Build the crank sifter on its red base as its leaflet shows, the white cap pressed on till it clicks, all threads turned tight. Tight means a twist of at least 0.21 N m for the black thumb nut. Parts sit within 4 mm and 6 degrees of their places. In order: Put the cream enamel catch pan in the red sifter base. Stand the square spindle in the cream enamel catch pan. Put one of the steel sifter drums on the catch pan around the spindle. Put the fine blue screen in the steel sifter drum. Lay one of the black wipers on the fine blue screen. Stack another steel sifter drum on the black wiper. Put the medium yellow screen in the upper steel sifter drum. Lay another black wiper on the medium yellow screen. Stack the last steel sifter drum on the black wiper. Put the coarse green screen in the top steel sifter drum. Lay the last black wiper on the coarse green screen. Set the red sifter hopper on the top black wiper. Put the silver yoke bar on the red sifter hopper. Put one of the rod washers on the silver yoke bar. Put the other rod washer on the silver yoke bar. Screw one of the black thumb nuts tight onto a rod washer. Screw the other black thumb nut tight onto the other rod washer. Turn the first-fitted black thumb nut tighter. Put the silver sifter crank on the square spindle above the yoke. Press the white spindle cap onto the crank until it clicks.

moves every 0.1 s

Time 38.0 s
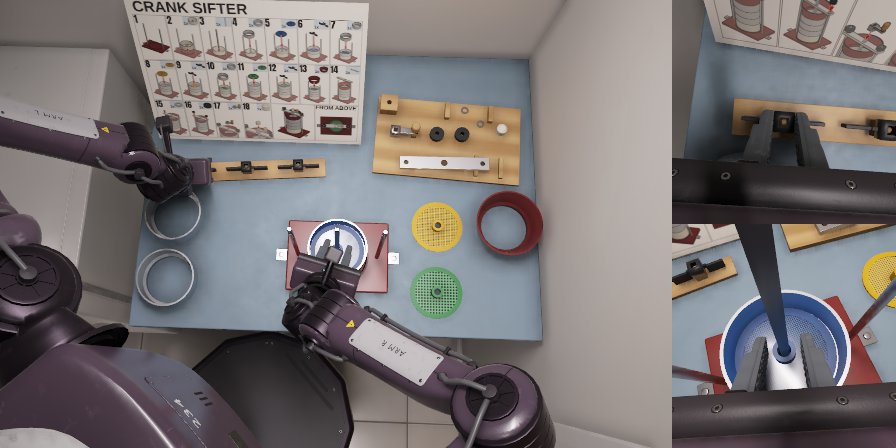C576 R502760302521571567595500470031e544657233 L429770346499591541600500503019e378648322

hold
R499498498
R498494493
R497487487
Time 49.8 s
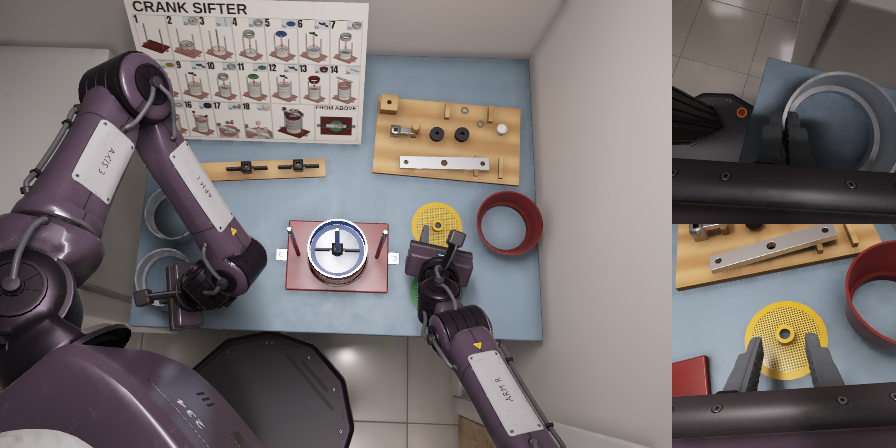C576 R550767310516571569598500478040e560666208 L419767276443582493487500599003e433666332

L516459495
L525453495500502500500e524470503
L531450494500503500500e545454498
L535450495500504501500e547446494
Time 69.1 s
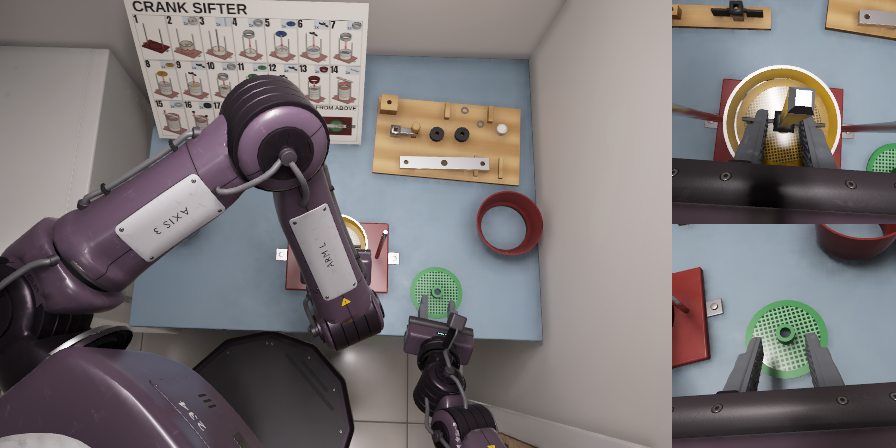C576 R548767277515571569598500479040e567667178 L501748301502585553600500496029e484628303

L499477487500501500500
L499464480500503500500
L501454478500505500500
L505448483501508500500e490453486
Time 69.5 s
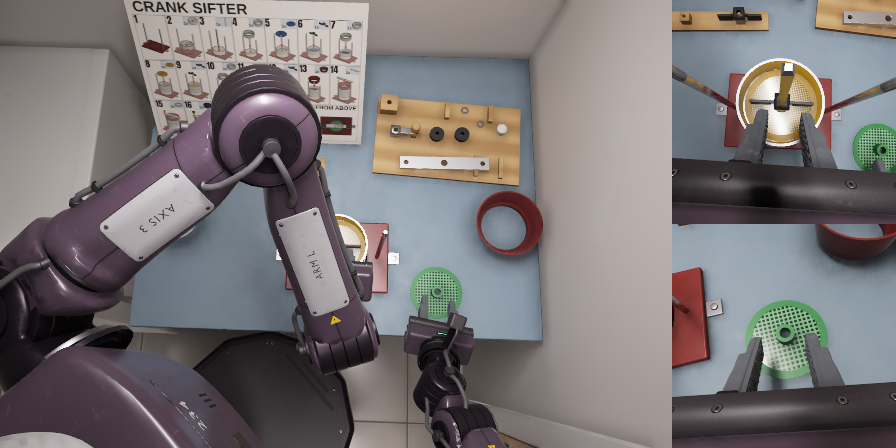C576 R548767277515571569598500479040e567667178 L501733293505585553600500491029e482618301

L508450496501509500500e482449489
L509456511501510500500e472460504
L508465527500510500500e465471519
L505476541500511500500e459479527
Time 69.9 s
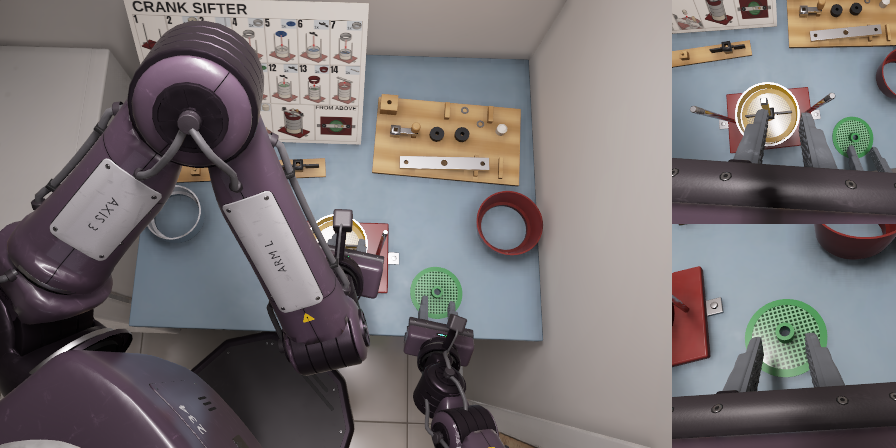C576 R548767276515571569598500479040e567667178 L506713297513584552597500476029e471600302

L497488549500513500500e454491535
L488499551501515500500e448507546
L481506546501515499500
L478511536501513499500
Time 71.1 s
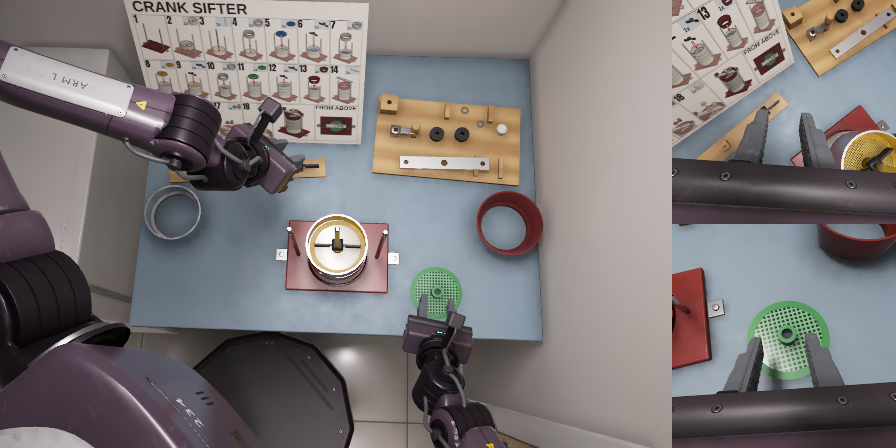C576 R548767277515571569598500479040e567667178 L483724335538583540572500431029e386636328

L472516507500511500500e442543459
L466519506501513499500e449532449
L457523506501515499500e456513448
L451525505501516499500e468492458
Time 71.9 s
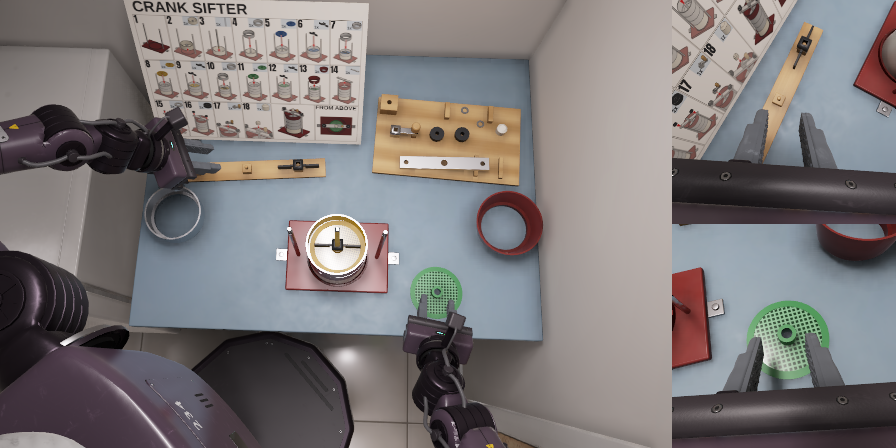C576 R548767277515571569598500479040e567667178 L442746340553582519534500406029e354643294

L447527491500513499500e495494490
L449525490500512500500e497496495
L453524489500510500500e500497501
L464520490500507500500e501500503
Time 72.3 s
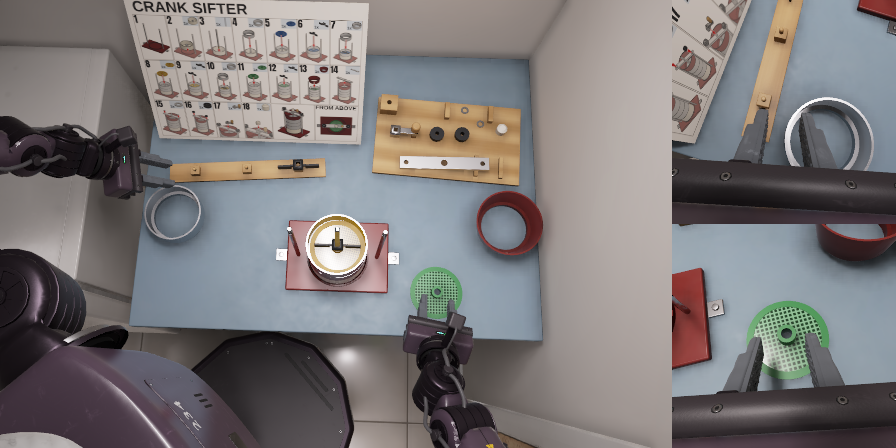C576 R548767277515571569598500479040e567667178 L422756337556582510518500402029e353640291

L479515493500504500500
L491508496
hold
hold
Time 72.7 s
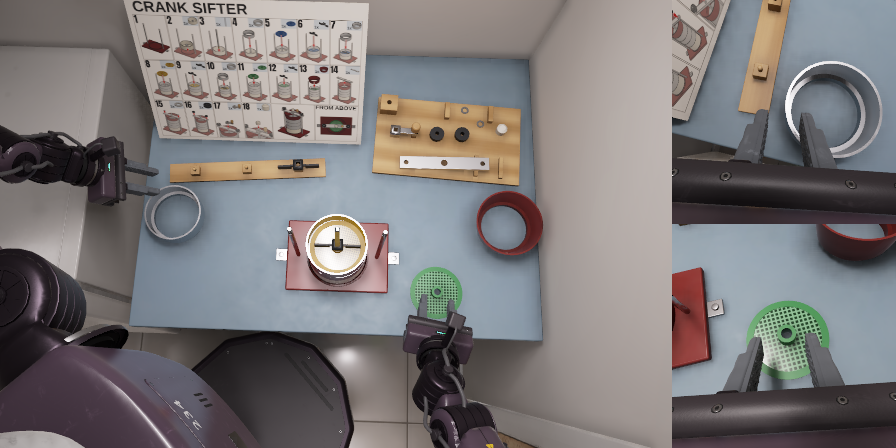C576 R548767277515571569598500479040e567667178 L414762335557582507513500401029e353641292

hold
L499499498
hold
hold
L501499498
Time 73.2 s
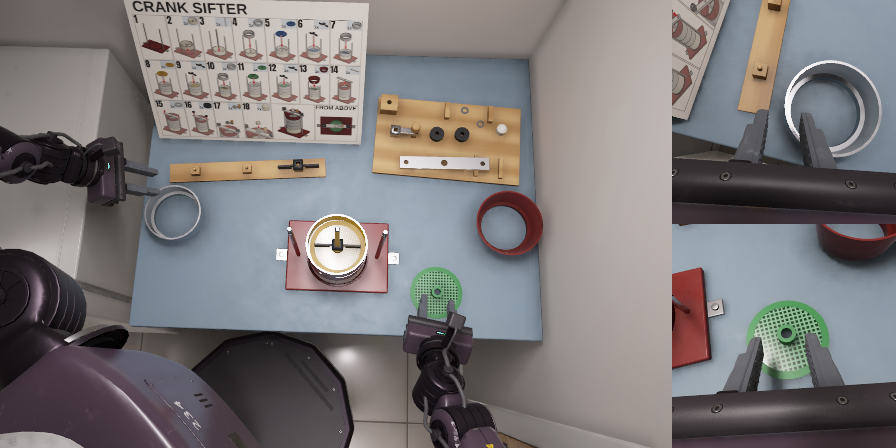C576 R548767277515571569598500479040e567667178 L413762335557582507513500401029e353641292

hold
hold
L505504498
L510510499e507506517
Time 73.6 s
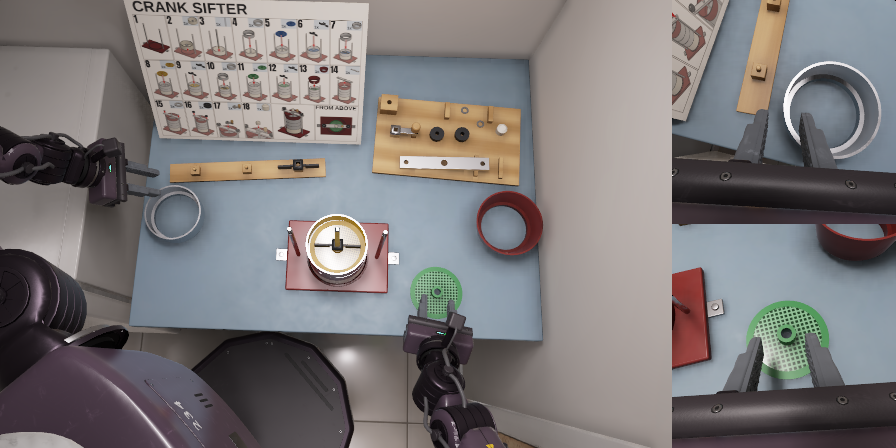C576 R548767277515571569598500479040e567667178 L415763334557582507513500401029e353641292

L512516501e514504528
L513518502e522500540
L511514500e522499535
L507508499501500500471e515500522
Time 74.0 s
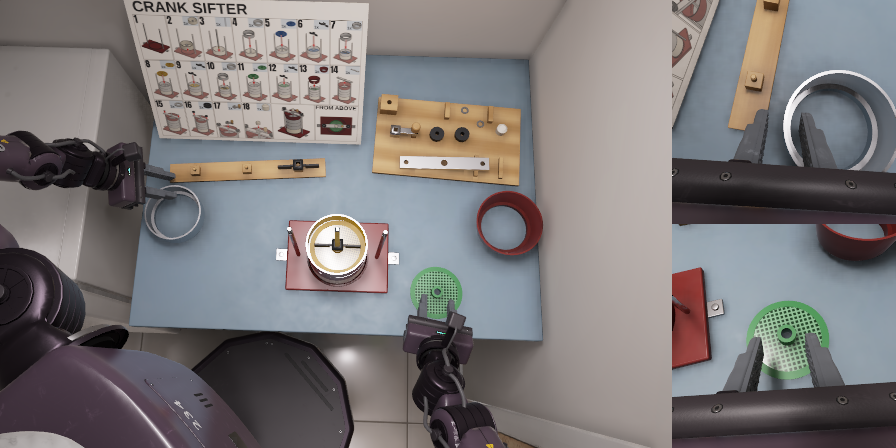C576 R548767277515571569598500479040e567667178 L420769335557582507513499401029e362642306

L502503498
hold
hold
hold
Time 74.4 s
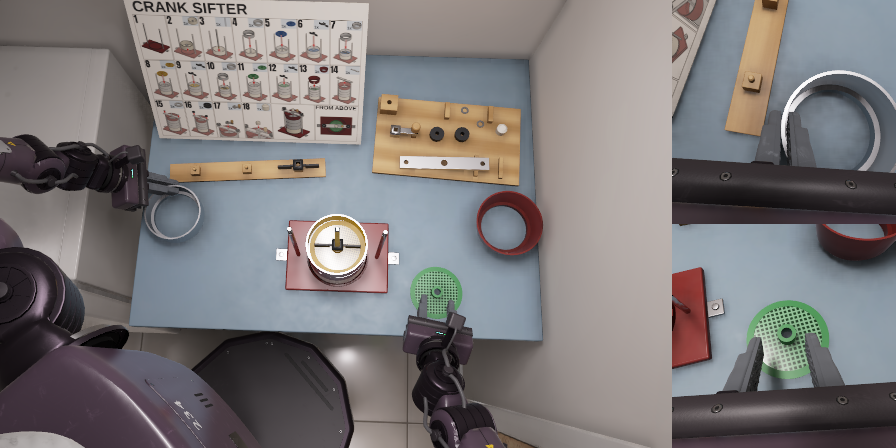C576 R548767277515571569598500479040e567667178 L420771335557582508513500401004e363642309

hold
L501498499
L501491499
Re500500501 L501482498500501500500e494489491
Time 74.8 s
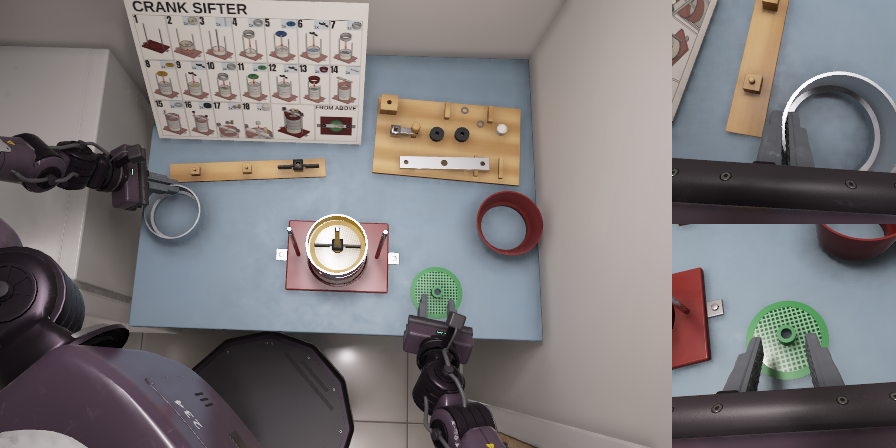C576 R548767277515571569598500479040e567667178 L421770335557582508513500401004e362641307

L507469497500503500500e493481488
L517457496500505500500e490479482
L527451496500507500500
L533449495500509500500
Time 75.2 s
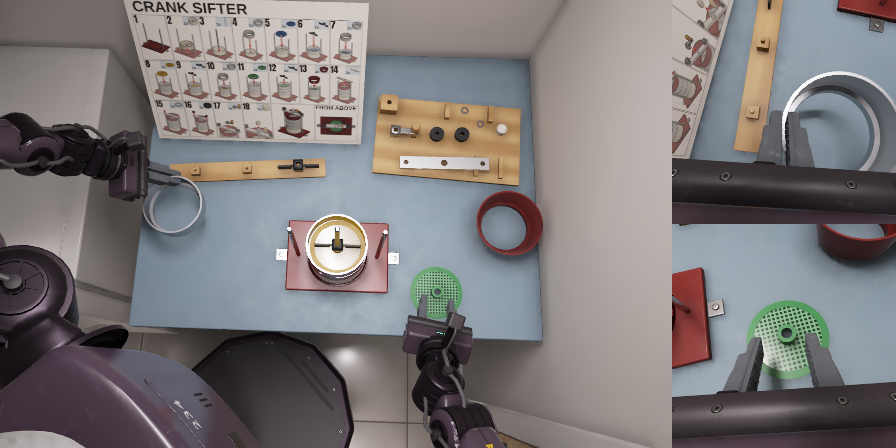C576 R548767277515571569598500479040e567667178 L428753334557582504506501400004e358632300

L538451493499511500500
L540454491499512499500e499498497
L543456490500512499500e500504502
L544457490500513500500
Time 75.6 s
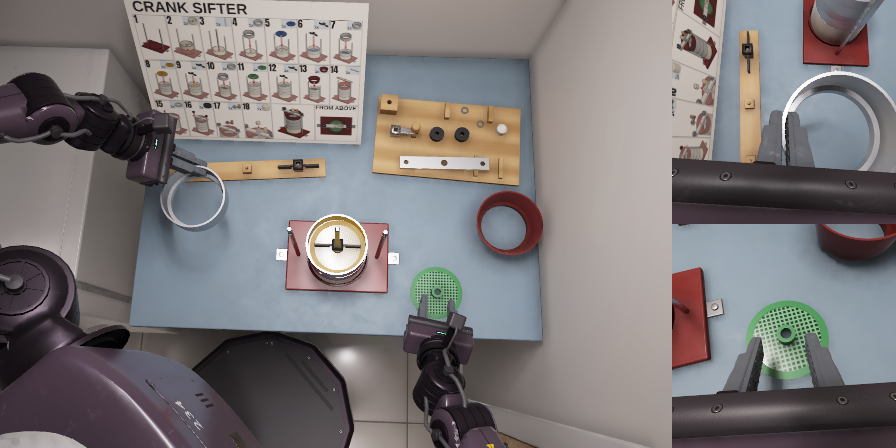C576 R548767277515571569598500479040e567667178 L445732331557582494488501401004e357630297

L546460488499513500500
L549464486499513500500
L551467486500512500500
L552470485500512499500
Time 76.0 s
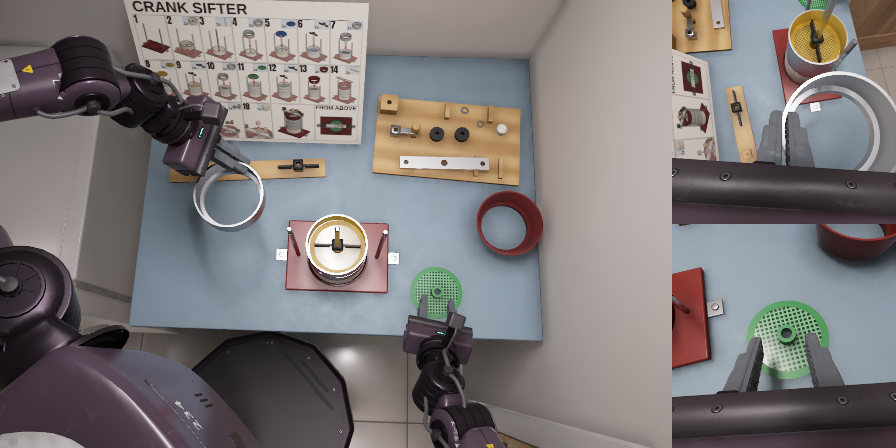C576 R548767277515571569598500479040e567667179 L467716326554582482469500405004e363635308

L553473483500511499500
L554477481500511500500
L555484480500510500500
L555490480500508500500
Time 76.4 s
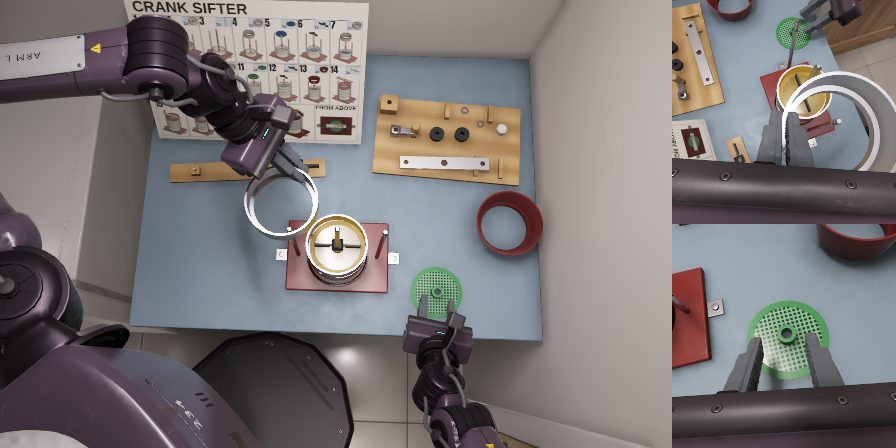C576 R548767277515571569598500479040e567667178 L491706318551582473453500412004e382643325

L550498480500506499500e554512528
L541507482501505499500
L524517488501503499500
L509527494500501500500
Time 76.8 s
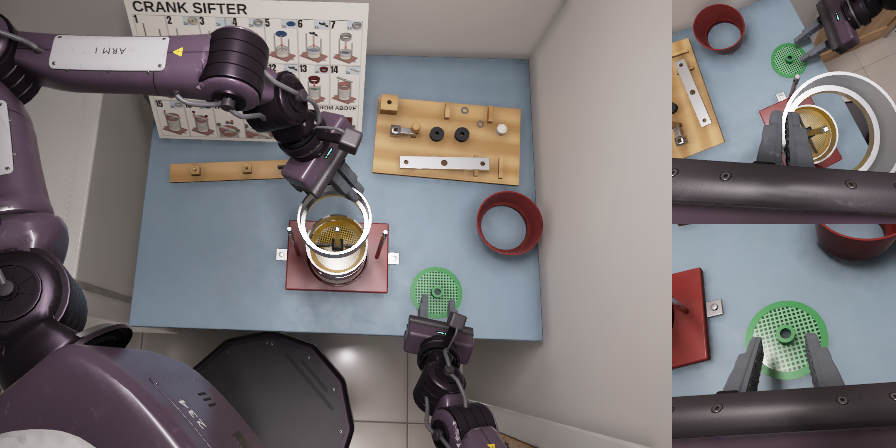C576 R548767277515571569598500479040e567667178 L509710311548582470446500416004e400648334

L501537498
L498542499
L498535500
L499523500
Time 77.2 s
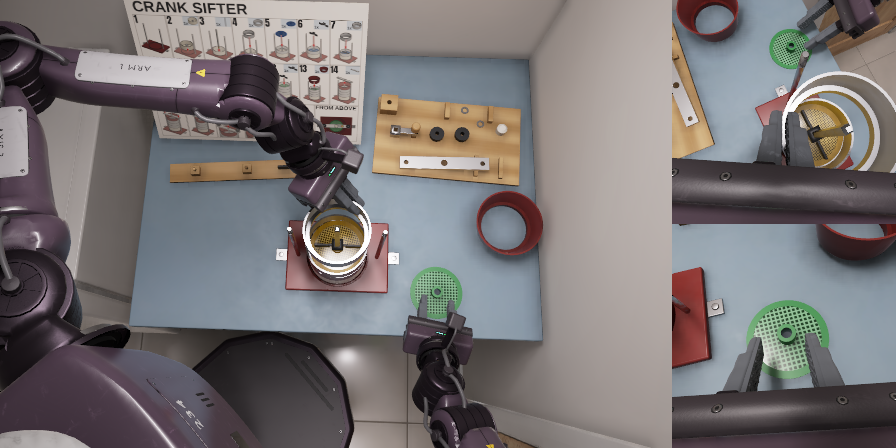C576 R548767277515571569598500479040e567667178 L509726311549582469446500416004e402654334

L500510499
L499502498
hold
hold
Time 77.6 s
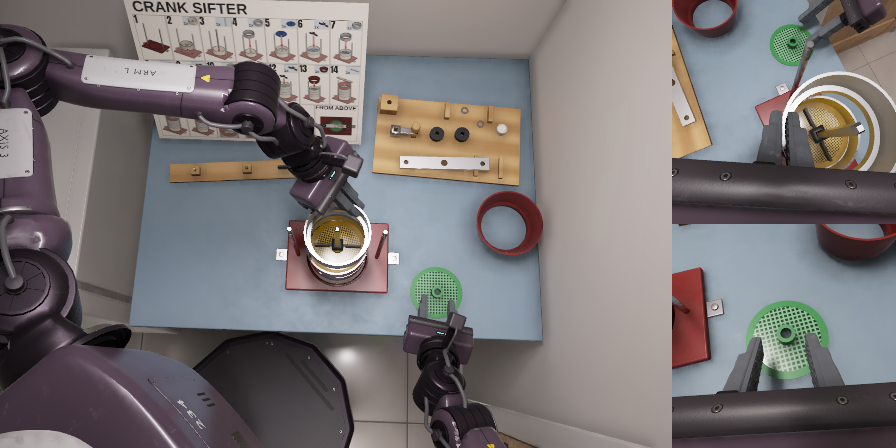C576 R548767277515571569598500479040e567667178 L510729311549582470447500415003e403654333

L499505498
L499513497
L499518497
L499519498
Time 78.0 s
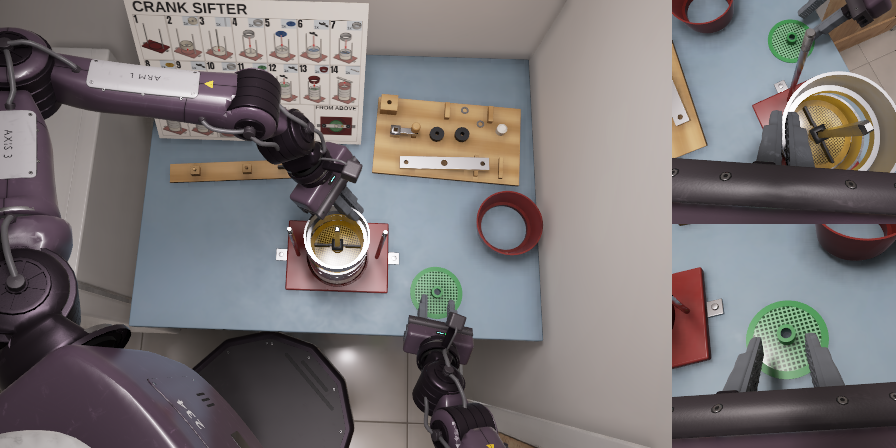C576 R548767277515571569598500479040e567667178 L509734310548582469446500416004e403656333

L499516499
L499512499
L499509499
L499508498
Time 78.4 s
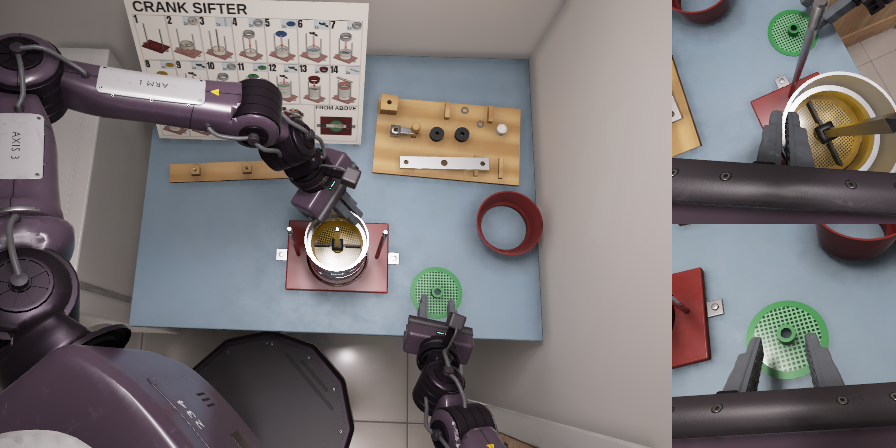C576 R548767277515571569598500479040e567667178 L509741310549582470446500416003e404659333

hold
hold
L500499499
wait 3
L500499500
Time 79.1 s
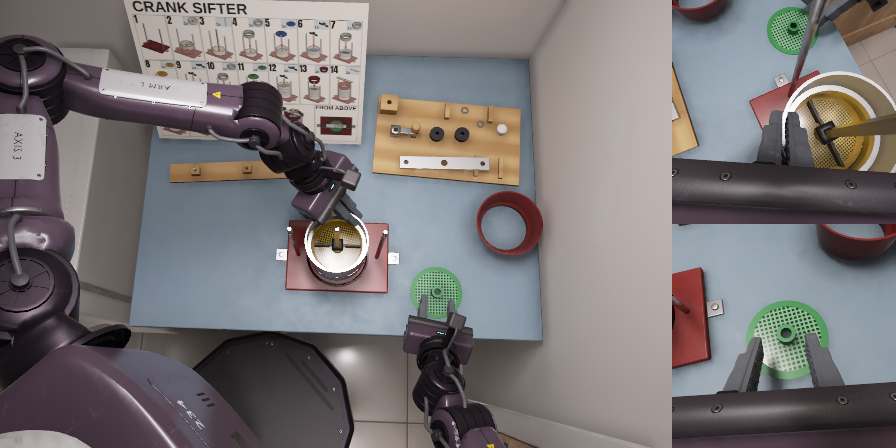C576 R548767277515571569598500479040e567667178 L509742310549582470447500415003e405659333

hold
hold
hold
R501505503 L500499499500501500514
R502510507
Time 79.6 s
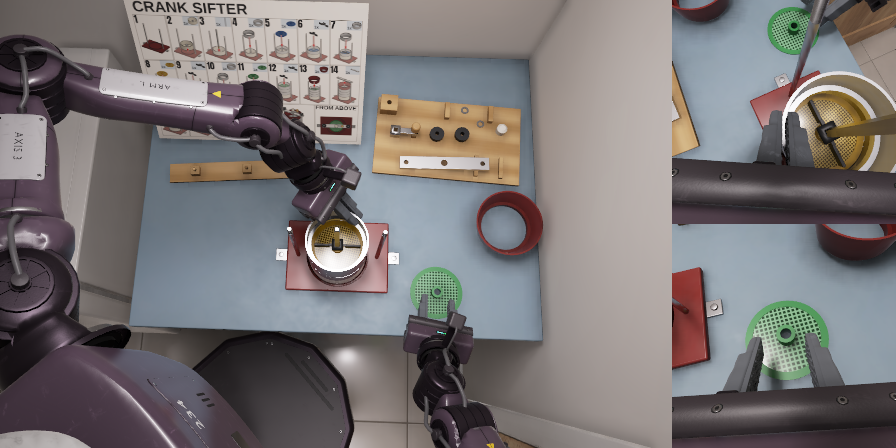C576 R548768278515571569598500479040e567667179 L509742311548582469446500416003e405659333

R502514511
R503515514
R502511511
R501507506500500500460
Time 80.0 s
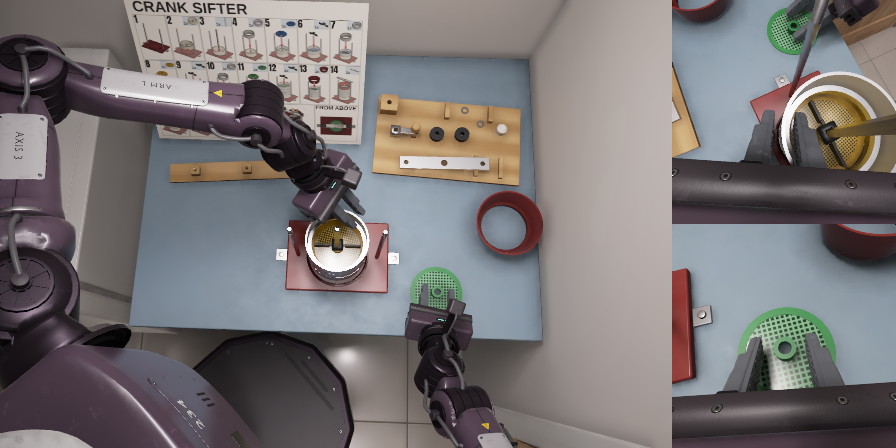C576 R549774283515571569598500479040e564671185 L510742311548582469446500416017e405659333

hold
hold
hold
hold
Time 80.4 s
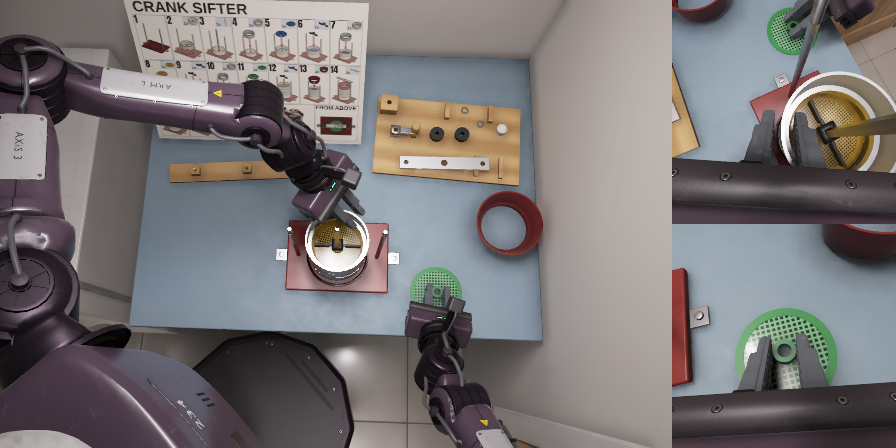C576 R550775284515571569598500479023e564672186 L509742311548582469446500416017e405659333

L499500499
L499499499
L495492501
L491485505500499500500
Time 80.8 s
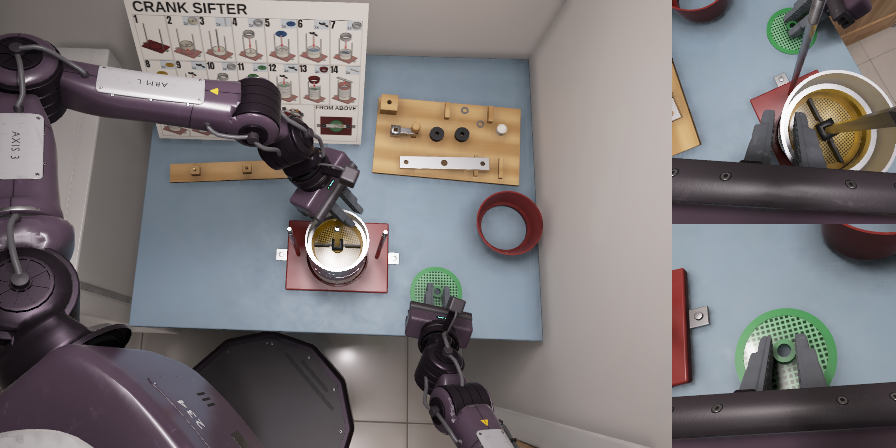C576 R550775284515571569598500479021e564672186 L508740311548582469446500416017e404658333

L485479510500493501500
L481477514500486501500
L478484522501475502500
R499498499 L476494527501465503518
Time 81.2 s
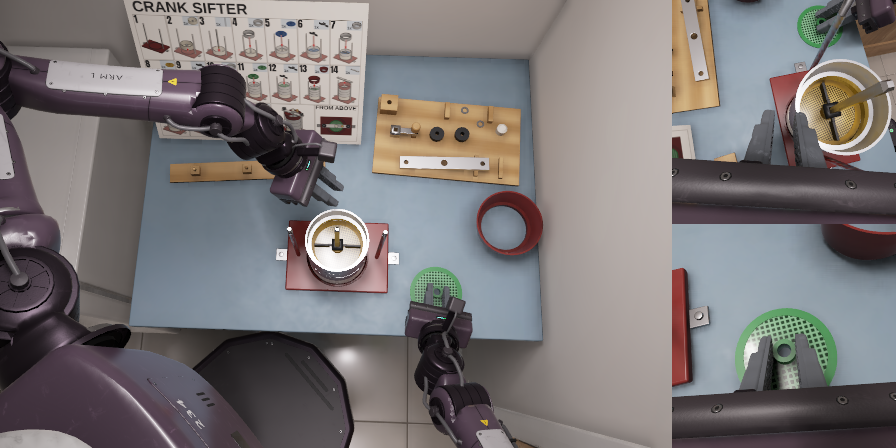C576 R550775284515571569598500479021e564672186 L501733318552583481466500406017e392652330

R499492499 L477501528501459503500
R500484499 L479506527500457504500
R498470497 L481511524499457504500
R494458494 L482514522499457504500
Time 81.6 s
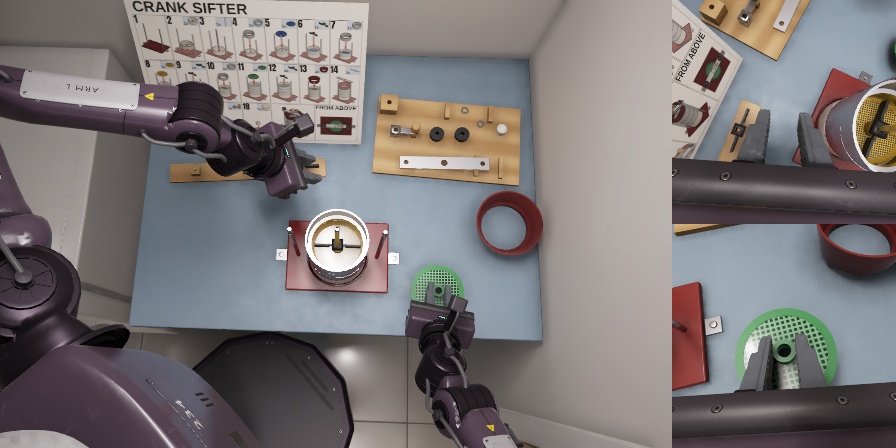C576 R549765283515571569598500479021e566668183 L490736332546587518538499408033e386650327

R488450493 L483517519499457504500e519509509
R481448493 L484520517499457503500e526514511
R475449494 L486523515498457503500
R471451496500499500500 L487527511497457502500
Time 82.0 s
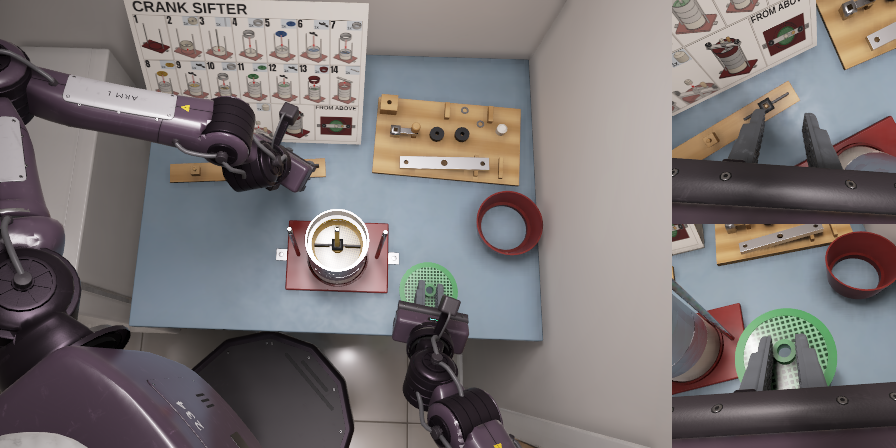C576 R541745281515571569598500479021e569658175 L484744339526589537583499444035e396656331

R467454498e504484503 L491530508497459502500
R464455499500499500500e503486512 L495532505497462502500
R460457501500498500500e501490521 L498527502498472501500
R459461502e499493531 L499519500499483501500
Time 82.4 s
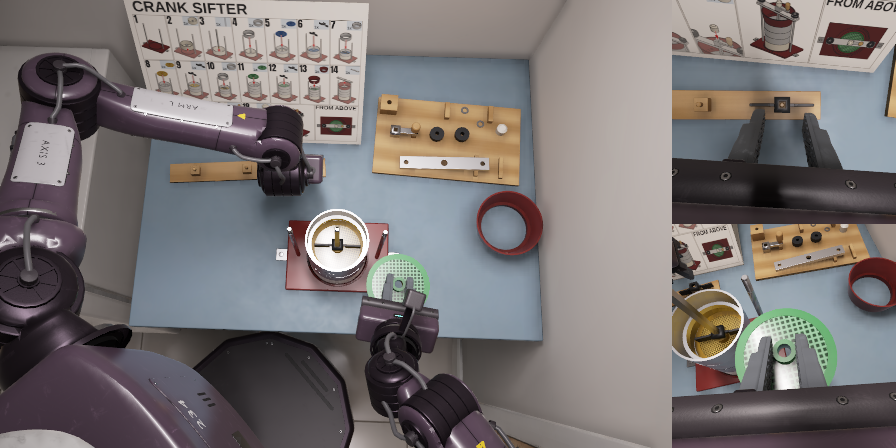C576 R526725281513571570598500481021e570652179 L482757343502591541600500495035e411667332

R459465505500499500500 L498509499499492500500
R461472507500499500500
R471484508 L499499499500500500500
R482495508
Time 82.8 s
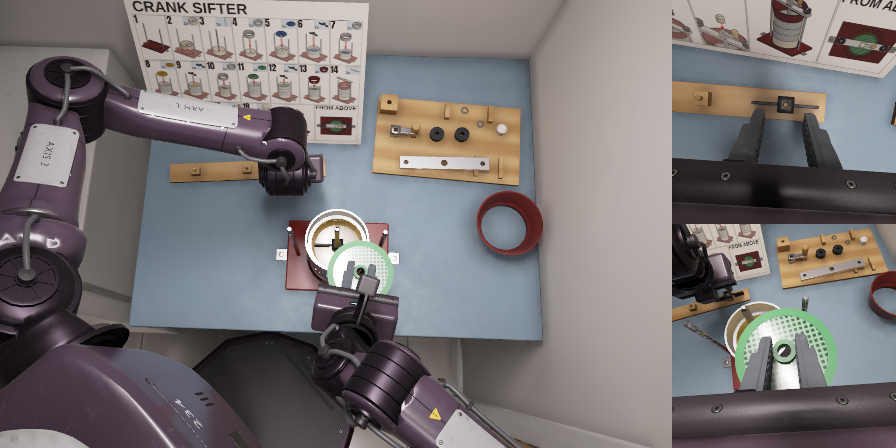C576 R510713285512570570598500482021e568652197 L481760343499591541600500503035e414669331

R492499504
R498499499500499500500
L501499498
R499499498500500500500
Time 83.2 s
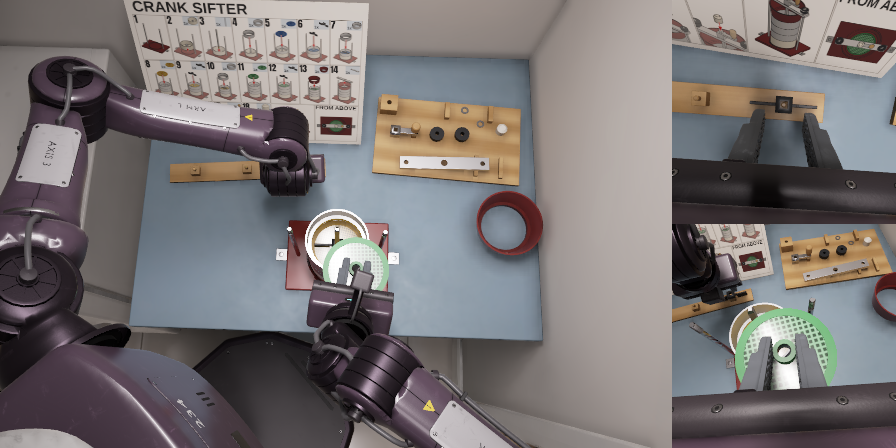C576 R509713286512571570599500483021e567652200 L482760343499591541600500503035e414669331

R499499499
hold
hold
hold
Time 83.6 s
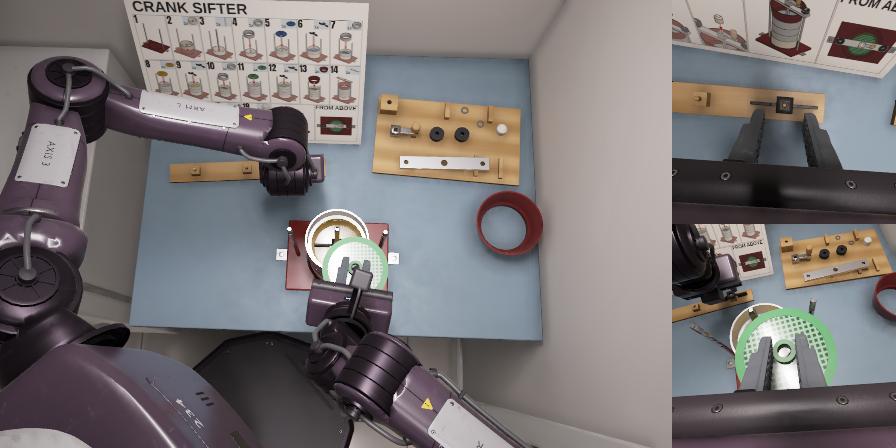C576 R508713286512571570598500483021e567652200 L481760343499591541600500503035e414669331

R501499497
hold
hold
hold
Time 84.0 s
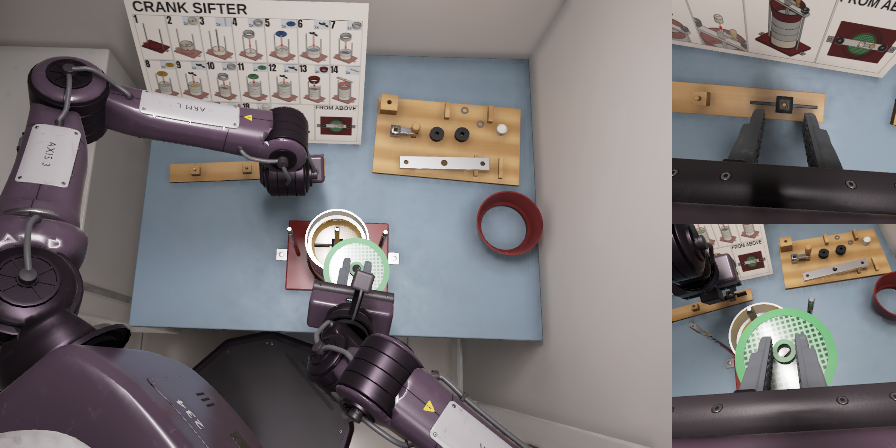C576 R509713286512571570598500483021e567652200 L481760343499591541600500502035e414669331

R496499506
R492499515
R488499525
R485499533
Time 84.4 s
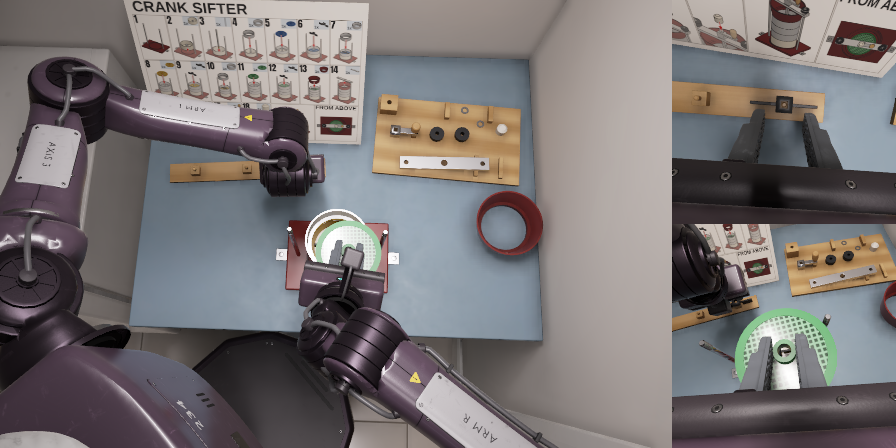C576 R505713295512571570598500483021e564653207 L482760343499591541600500503035e414669331

R486502529
R490506518
R496509507
R499512499
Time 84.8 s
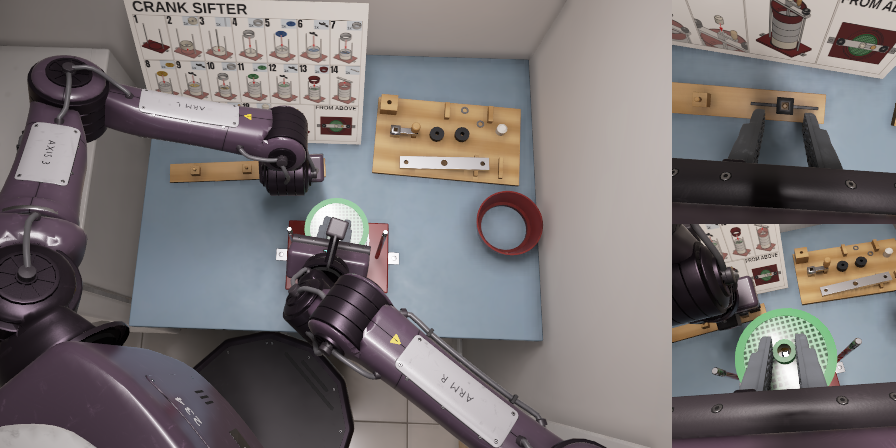C576 R501717303512571570598500483021e559655216 L481760343499591541600500502035e414669331

R501520497
R500529498
R500535499e497504501
R500538499e497502504
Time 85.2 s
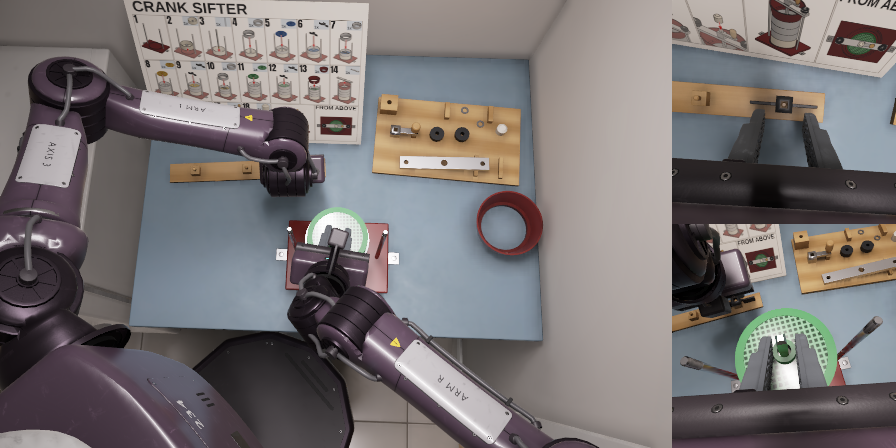C576 R502731302513571570598500482021e559658215 L481760343499591541600500502035e414669331

R500534499
R499528498
R499520497
R500512498
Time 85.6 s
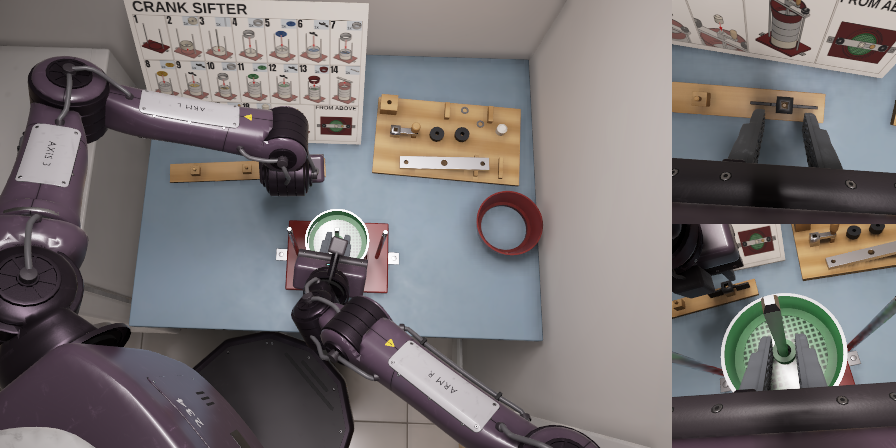C576 R502742302512571570598500483021e557660217 L481760343499591541600500502035e414669331

R500505499
hold
hold
R499499498500500500511 L500505501
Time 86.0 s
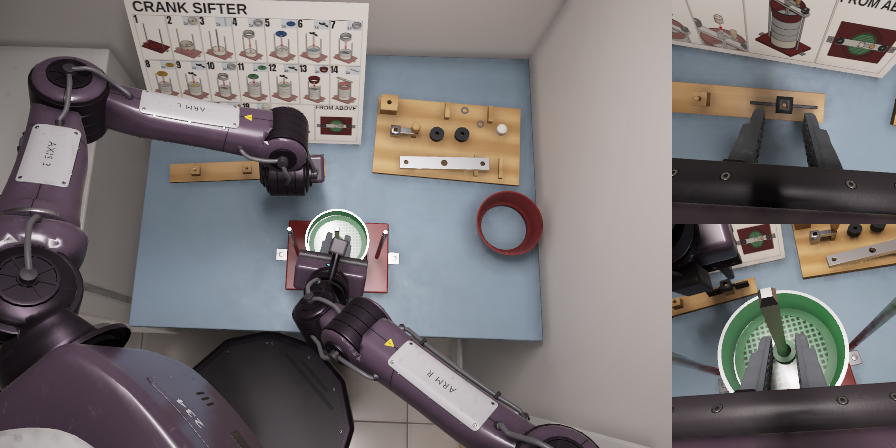C576 R502743303512571570598500483021e557660218 L481760343499591541600500502035e414669331

L500512504
L500518506
L499520508
L499515506
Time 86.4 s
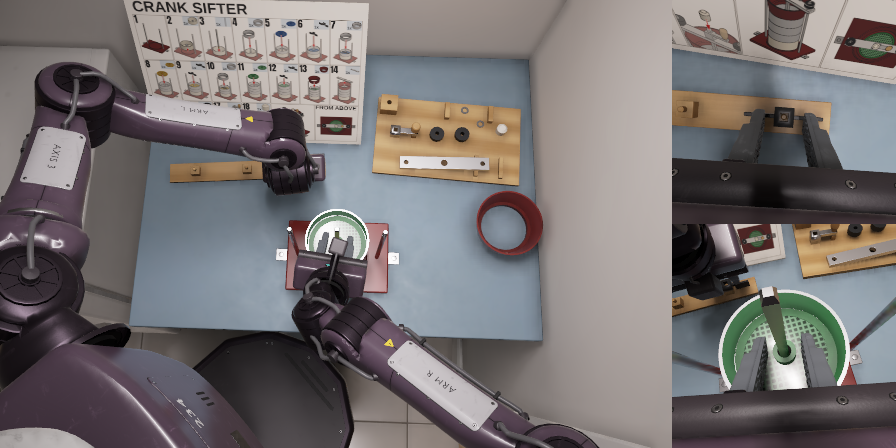C576 R502743302512571570598500483032e557660218 L481769347499591540600500503035e414671331

L500508503500500500464
L500503500
hold
hold
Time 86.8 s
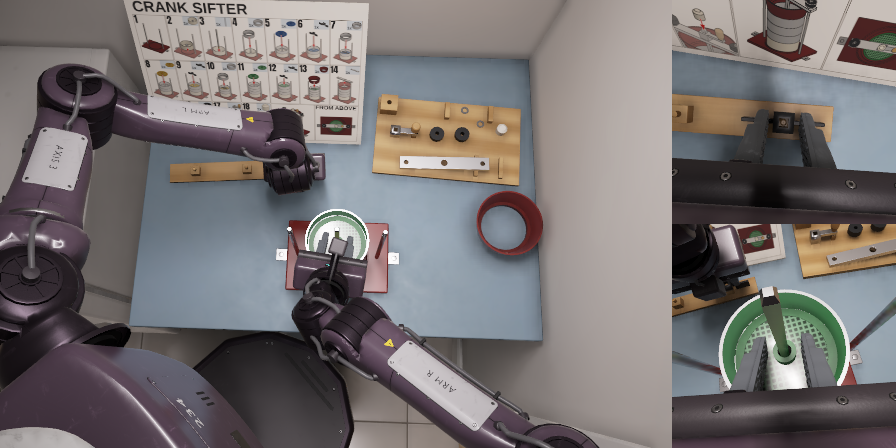C576 R502743302512571570598500483032e557660218 L482770347499591540600500503021e415672330

hold
hold
R500499498
R499495494
R498488488
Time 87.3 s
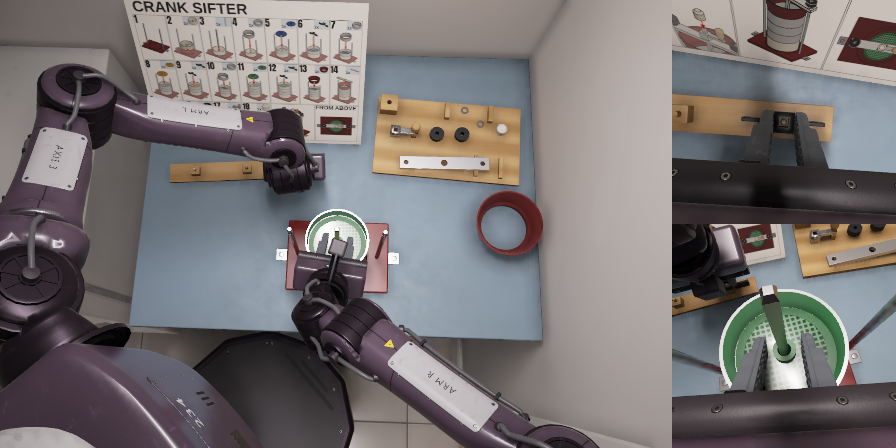C576 R501742302512571570598500483032e557660217 L482770347499592540600500503019e415672330

R498480479499499500500
R499474472498497499500
R506475474497495498500
R517480480495493497500 L500498499
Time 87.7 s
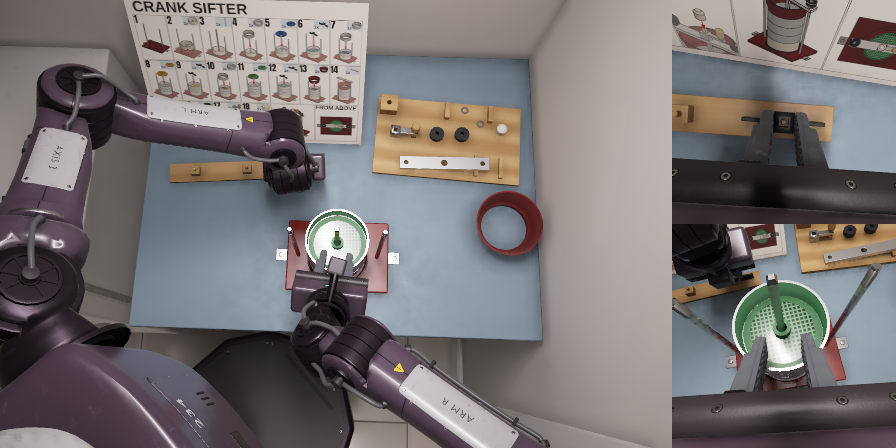C576 R502732292510572568599498487032e562656210 L482770347499591540600500503019e415672330

R532489488492490497500 L500492499
R545497494490487495500 L501484499
R552505500489485493500 L503473497
R553511504489484493500 L506464493
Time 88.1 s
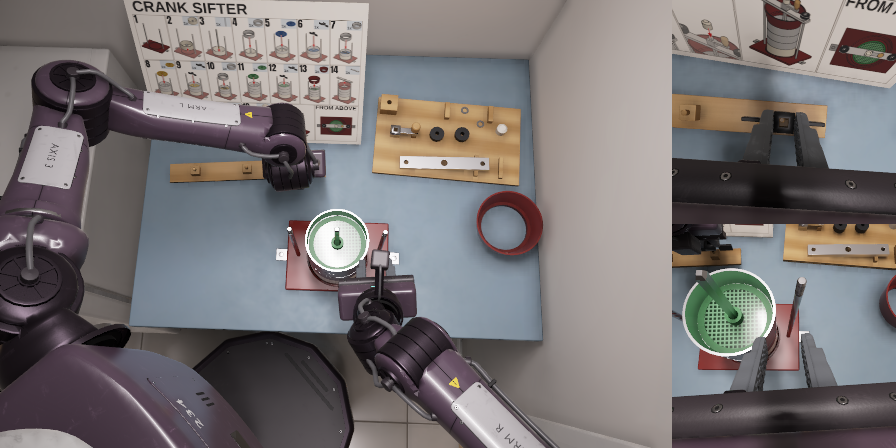C576 R520731289504581558599490507032e568646199 L482763347499591540600500502019e414670331

R553516508490485493500 L512457486500501500500e514487506
R551518510491486492500 L517452481500502500500e525478509
R544518509493489493500 L518456480e531467512
R536516509496492495500 L515464480500501501500e536457510
